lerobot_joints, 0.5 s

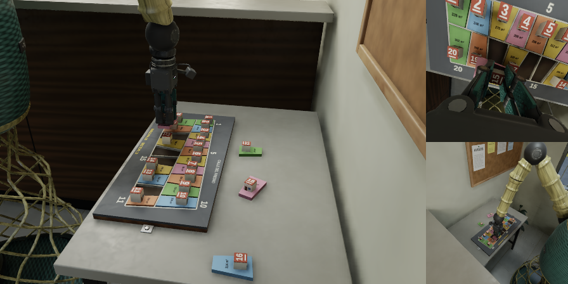R joints 140 2 14 127 -35 -17 66, 564 -127 87, -1 0 -100, -39 -92 0, 23. Torso joints 662. Base. Camera 457 -1090 541, 22 84 -49, 97 -24 1
{"j1.pos": 140.4, "j2.pos": 2.2, "j3.pos": 13.6, "j4.pos": 127.5, "j5.pos": -35.5, "j6.pos": -17.4, "j7.pos": 66.3, "grip.pos": 21, "t1.pos": 661.8, "forward.pos": 0.0, "left.pos": 0.0, "turn_left.pos": 0.0}

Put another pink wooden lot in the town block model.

{"j1.pos": 142.8, "j2.pos": 1.1, "j3.pos": 3.7, "j4.pos": 131.6, "j5.pos": -15.2, "j6.pos": -12.1, "j7.pos": 92.3, "grip.pos": 0, "t1.pos": 661.7, "forward.pos": 0.1, "left.pos": 0.0, "turn_left.pos": 0.0}
